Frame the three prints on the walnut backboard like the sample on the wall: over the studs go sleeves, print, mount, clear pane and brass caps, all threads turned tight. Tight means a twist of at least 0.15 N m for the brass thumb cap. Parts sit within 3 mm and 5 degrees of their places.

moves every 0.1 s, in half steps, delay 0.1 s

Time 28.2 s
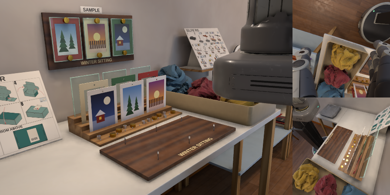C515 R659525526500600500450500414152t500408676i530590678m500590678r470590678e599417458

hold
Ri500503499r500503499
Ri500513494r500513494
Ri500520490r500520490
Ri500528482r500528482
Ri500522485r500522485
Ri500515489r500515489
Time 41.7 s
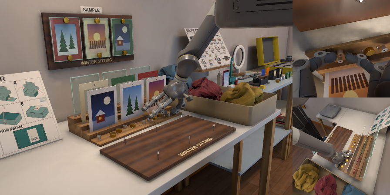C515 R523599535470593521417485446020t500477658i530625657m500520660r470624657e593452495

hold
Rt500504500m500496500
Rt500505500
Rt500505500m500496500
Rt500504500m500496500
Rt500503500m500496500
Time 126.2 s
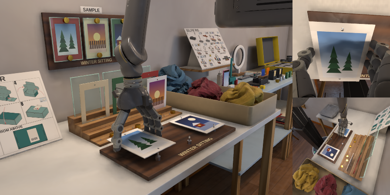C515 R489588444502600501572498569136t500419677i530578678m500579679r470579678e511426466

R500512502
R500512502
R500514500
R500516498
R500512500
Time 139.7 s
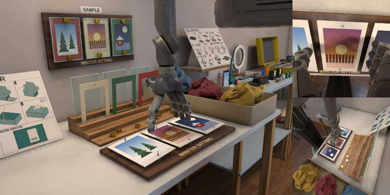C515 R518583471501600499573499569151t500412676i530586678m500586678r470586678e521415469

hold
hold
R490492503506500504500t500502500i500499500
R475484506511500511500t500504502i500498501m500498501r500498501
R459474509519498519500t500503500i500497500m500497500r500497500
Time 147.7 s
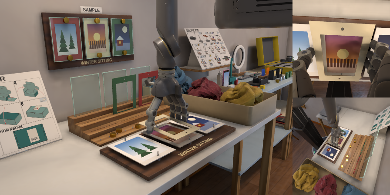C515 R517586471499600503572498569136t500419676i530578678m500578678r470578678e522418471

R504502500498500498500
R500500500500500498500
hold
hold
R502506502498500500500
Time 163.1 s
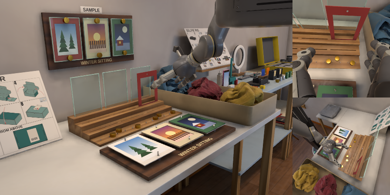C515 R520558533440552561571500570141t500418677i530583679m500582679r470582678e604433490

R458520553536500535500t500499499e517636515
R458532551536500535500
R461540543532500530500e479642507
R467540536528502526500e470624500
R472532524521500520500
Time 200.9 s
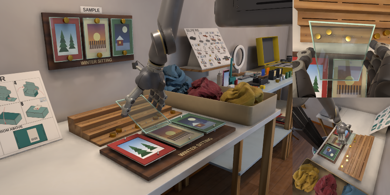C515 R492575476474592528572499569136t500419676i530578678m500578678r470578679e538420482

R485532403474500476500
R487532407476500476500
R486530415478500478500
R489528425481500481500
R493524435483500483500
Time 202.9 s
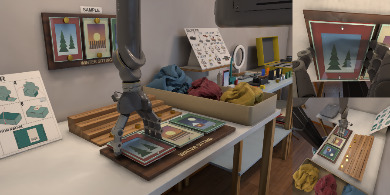C515 R489591444504600502572496569136t500419676i530578678m500578678r470578679e498424449

hold
R500500500
hold
hold
Rt500506501i500496501r500498500
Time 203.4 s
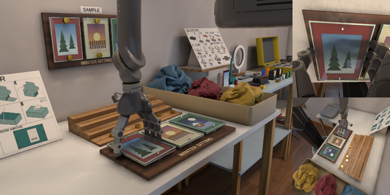C515 R489592444504600502572496569136t500419676i530578678m500578678r470578679e498425450

R500498500t500502500i500499500m500499500r500499500
Rt500499500i500501500m500501500r500501500
Rt500498500i500502500m500502500r500502500
R500496500t500497500i500504500m500504500r500504500
R500492500t500496500i500505500m500506500r500505500
R502480500t500496500i500505500m500505500
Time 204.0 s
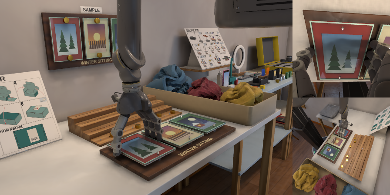C515 R489591444504600502572496569144t500415676i530583678m500583678r470583678e499424450

R502470500
R500466500r500501499
R500468500
R502480500
Rr500501500
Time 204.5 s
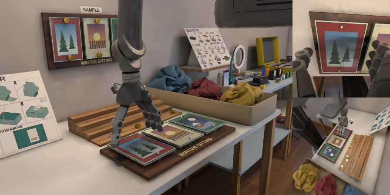C515 R489583444504600502572496569150t500413676i530586678m500586678r470585678e503416451

hold
hold
hold
Rt500499500i500506498m500501500r500506498
Rt500497500i500517493m500502500r500517494
Rt500496500i500530486m500504500r500530486
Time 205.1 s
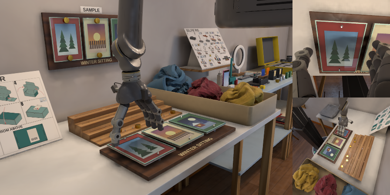C515 R489583444504600502572496569152t500411676i530592676m500587678r470592676e503417451

Rt500496500i500526487r500525487
Ri500518489r500518489
Ri500512490r500512491
Rr500509493
hold
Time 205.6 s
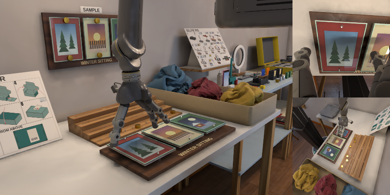C515 R489583444504600502572496569152t500407676i530622659m500590678r470622659e503417451

R500498500t500505500m500495500
R500494500t500513500m500487500
R498488502m500487500
R496486506t500511500m500488500
R493490510t500508500m500488500
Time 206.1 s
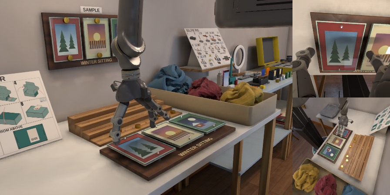C515 R489581444504600502572496569132t500420676i530624657m500576678r470625657e505415453

R491494513t500507500m500488500
R489498513t500506500m500488500
R489500515500502500500t500507499m500488500
R489500515t500507499m500488500
R489502515t500508499m500488500
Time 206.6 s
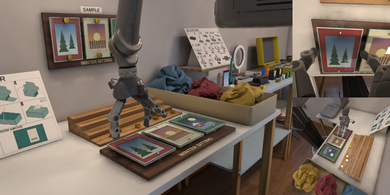C515 R486580448504600502573496569104t500430676i530624657m500558678r470625657e509416458

R489502513t500509500m500488498
R489500513t500509500m500488493
R489500515502502500500t500510500m500488488
R489500515t500510500m500487484
R491500513t500510500m500489489
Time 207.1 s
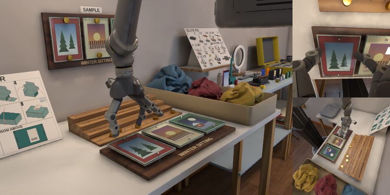C515 R482580452504600503573495568068t500444676i530624657m500535663r470625657e511418461

R491500515t500510499m500489494
R489500515500502500500t500512492m500491498
R489500513t500512488m500494500
R489500513t500513484m500496500
R489500513t500512488
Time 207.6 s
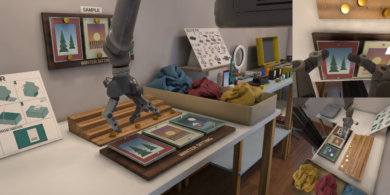C515 R479580456505600502574495567042t500460665i530624657m500525660r470625657e513420464

R489500515502500500500t500509493
R489500515502502500500t500507498
R489500513t500505500
R491500515t500505501
R491500515
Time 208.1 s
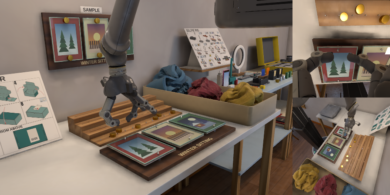C515 R477580460505600503574494567029t500471658i530624657m500524660r470625657e514421466

R489502513
R489502513500502500500t500501500
R489500515
R489500515
R489500515502500500500
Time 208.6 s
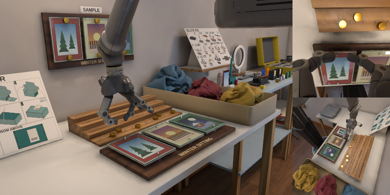C515 R473581464505600503575494566027t500474658i530624657m500524660r470625657e515424469

R489500513
R489500511500502500500
R489500513
R491500515
R489500515502500500500
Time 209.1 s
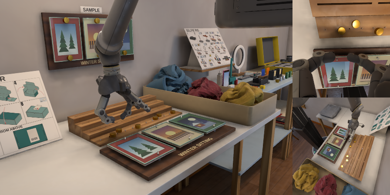C515 R470581468505600504575494565027t500474658i530624657m500524660r470625657e516426470

R489500515
R491500513
R489500515
R489500515
R489500513
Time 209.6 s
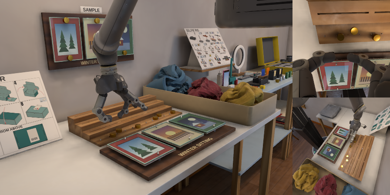C515 R467581472505600504575493565027t500474658i530624657m500524660r470625657e517428472

R489500513
R491502515
R491504515
R491512511
R491524507
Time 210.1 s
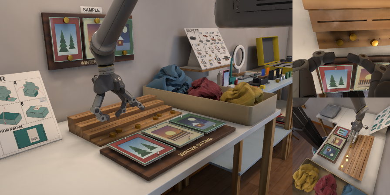C515 R465582476505600504575493565027t500474658i530624657m500524660r470625657e517432473

R496538504
R500548502
R500540500
R500526500
R500512500
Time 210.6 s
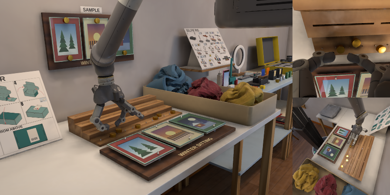C515 R464592477505600504575493565027t500474658i530624657m500524660r470625657e514440473

hold
hold
hold
R500506500500502500500
R502512502
R502518502
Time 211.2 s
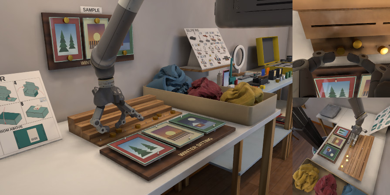C515 R464594477505600504576493565027t500474658i530624657m500524660r470625657e514442473

R502522500
R500520498
R498512500
R500506500
hold
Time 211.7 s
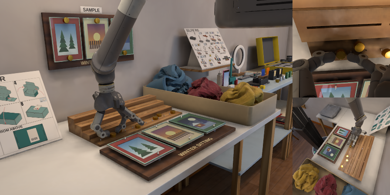C515 R464598477505600504576493565027t500474658i530624657m500524660r470625657e513446473

hold
Rt500504500m500496500
Rt500507500m500493500
Rt500502499i500499501m500497499r500498501
Rt500502500i500501500m500497500r500499500
Rt500499499i500500501m500498499
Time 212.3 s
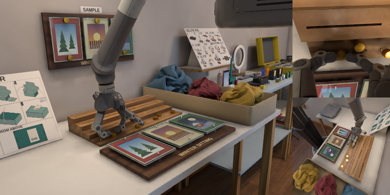C515 R464598477505600504576493565019t500478658i530625657m500520660r470623658e513446473

Rt500501499i500496504m500495498r500497503
Ri500493506r500495504
R500496500t500502499i500492507r500493506
R500488500i500492506r500492506
R500470500t500503499i500492506m500496499r500492506
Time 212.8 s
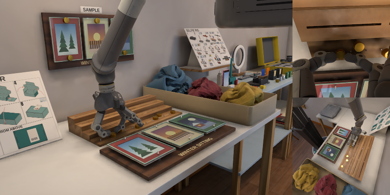C515 R464597477505600504576493565017t500477658i530617663m500518660r470617663e513444473

R502454500r500492505
R505446492500494500500i500494504r500492505
R509448483500484498500i500495503m500495498r500492505
R514462475498464500500
R518480471496442500500i500496502r500495503
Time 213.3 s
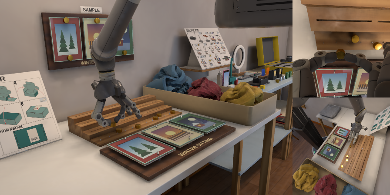C515 R466584473504600505566493575017t500477658i530608669m500518660r470605671e517432473

R518492473496424500500i500496502
R516498475496412502500i500495502
R514500475494408502500
R516498477496408502500
R516498477498408502500
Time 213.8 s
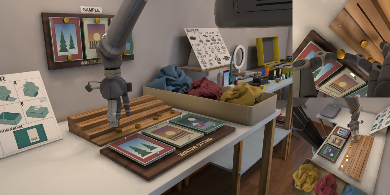C515 R471583466500600503488497599017t500477658i530602672m500518660r470603672e525433479

R516500475500408502500
R514500475500408504500
R514498477500410504500
R516498477502410504500
R516498477502410504500e525508514
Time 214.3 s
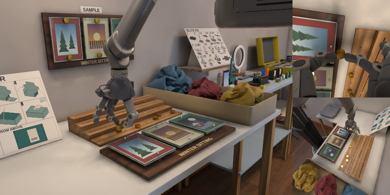C515 R475583460494600501415495552017t500477658i530602672m500518660r470603672e532434484

R514498477502414502500e523510514
R514498479504422504500e517506509
R511500485504440504500e510502505
R507500490502462502500e506502502
R502500496500484500500
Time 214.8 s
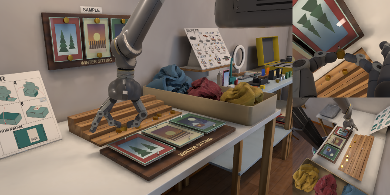C515 R478583455491600499401491490017t500477658i530602672m500518660r470603672e536436486

R500500500500496500500
hold
hold
R500510500500500498500
R502522500
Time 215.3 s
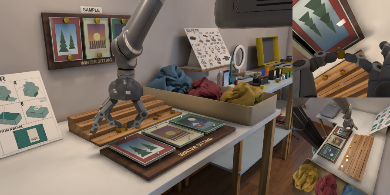C515 R478584455492600499401491488017t500477658i530602672m500518660r470603672e536437486

R502528502502500498500
R500528500502500496500
R500522500
R500514500
R502508500
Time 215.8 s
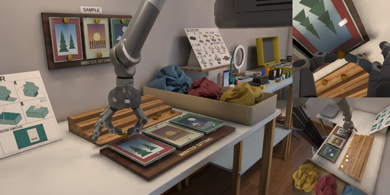C515 R478590455494600500401494488017t500477658i530602672m500518660r470603672e532442485

R500506500
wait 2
Rt500502500m500497499
Rt500501500m500499500
Rt500498500m500502500
Rt500497500m500503500
Rt500495500m500505500
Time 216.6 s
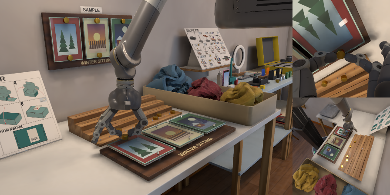C515 R478591455494600500401494488019t500476658i530602672m500519660r470603672e532442485

Rt500494500i500506497m500507500r500506496
Rt500497500i500514492m500505500r500513492
Ri500517489r500517489
Ri500514490r500515490
Ri500509493r500509493
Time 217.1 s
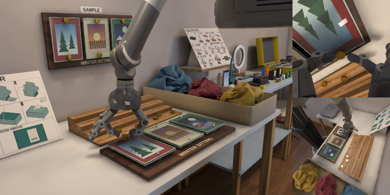C515 R478591455494600500401494488030t500472658i530618662m500525660r470619662e532442485

Ri500506495r500505495
Rr500503497e508504505
R500494500500500502500i500502498
R496486500498500504500
R486484495
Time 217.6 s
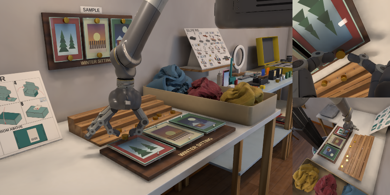C515 R477589455492600499401492488030t500472658i530624657m500525660r470624657e534442486

R477492488
R473504486
R483512487
R487512489
R476508494
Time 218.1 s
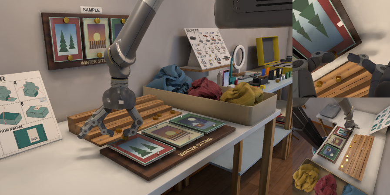C515 R472590452492600499401492488030t500472657i530624657m500525660r470624657e529443484

R469506508
R478506528e508516507
R501506536t500500502
R530506528t500500502
R540506505500500502500
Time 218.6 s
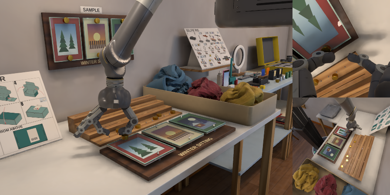C515 R470590457492600499401492488027t500475656i530624657m500525660r470624657e531444485

R534506474t500497503
R511506459
R483506463t500495504
R465506481t500495504e479514490
R461506509t500495504e490520497
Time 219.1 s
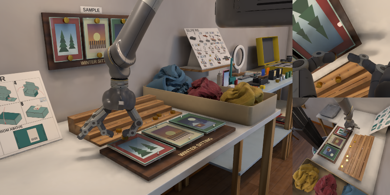C515 R471590451492600499401492488029t500473657i530624657m500525660r470624657e528443483

R478508530
R507508543
R532508532
R544508505
R536508479
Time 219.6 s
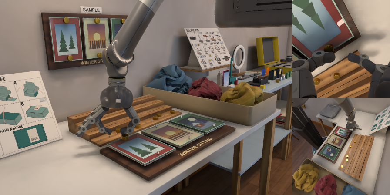C515 R473590457492600499401492488028t500474657i530624657m500525660r470624657e532443485

R511508459
R485508463t500495504e479514490
R463508481t500495503e480518493
R463508509
R477510534
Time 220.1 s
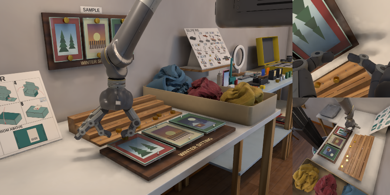C515 R469590451493600499401493488032t500470658i530624657m500525660r470624657e527444483

R505510542
R534508533t500498503
R544508507
R536508477t500497503e514502507
R511508461t500496503
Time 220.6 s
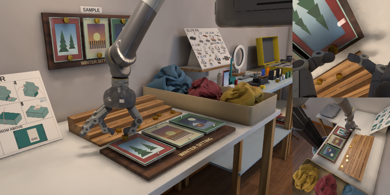C515 R474590455492600499401492488029t500473658i530624657m500525660r470624657e532443485

R481508460
R463508481t500496503
R461508511
R477508534
R507508545t500499503e531512518
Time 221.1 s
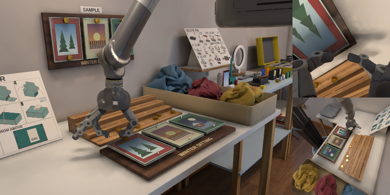C515 R467590453493600499401493488031t500471658i530624657m500525660r470624657e527444483

R532508532e539504521
R544508505t500497503
R534508478
R511508457t500495503
R485508461
